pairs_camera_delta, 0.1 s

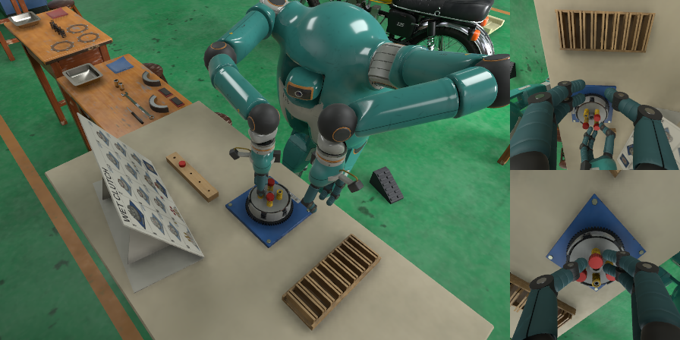R 16 44 977, -2 68 73, 4 -73 68, 22, tips 0 -20 145, 12 19 147, -12 19 147. L 151 76 819, 0 69 72, -76 47 -45, 27, tips 0 23 145, 12 -22 146, -12 -22 146. Base. Camera 848, 1 -69 -72

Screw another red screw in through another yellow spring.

R: position x=+0 y=+0 z=+0 rotation rx=+0.0 ry=+0.1 rz=+0.1 grip=-8 thumb thumb_x=+0 thumb_y=+4 thumb_z=+1 index index_x=+0 index_y=-6 index_z=+0 middle middle_x=+0 middle_y=-5 middle_z=+0 | L: position x=+0 y=+0 z=+0 grip=+1 thumb thumb_x=+0 thumb_y=+1 thumb_z=+0 index index_x=+0 index_y=-1 index_z=+0 middle middle_x=+0 middle_y=+0 middle_z=+0 | base forward=+0 left=+0 turn_left=+0.0
